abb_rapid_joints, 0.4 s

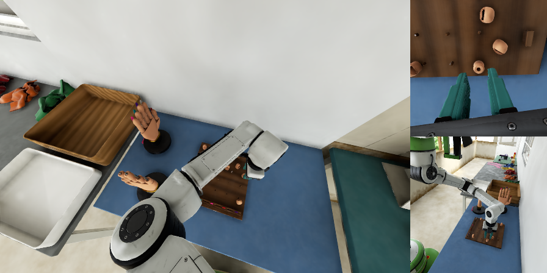R joints -71 62 105 105 -59 -85 50, 701 63 875, 0 0 -100, 100 2 0, 28. Torso joints 533. Base. Head 10 59. Camera 509 207 1439, 51 9 -86, 17 -99 0
MoveAbsJ [-71.1,61.7,104.8,104.7,-59.0,-84.6,50.2], vmax, fine, tool0;
g_MoveTo 27.8;
Set_torso [533.3];
Set_base [0.0,0.0,0.0];
Set_head [9.9,59.0];

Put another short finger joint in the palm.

MoveAbsJ [-71.2,60.7,105.8,103.2,-57.9,-83.2,51.0], vmax, fine, tool0;
Set_base [0.3,0.1,0.0];
Set_head [9.8,58.9];
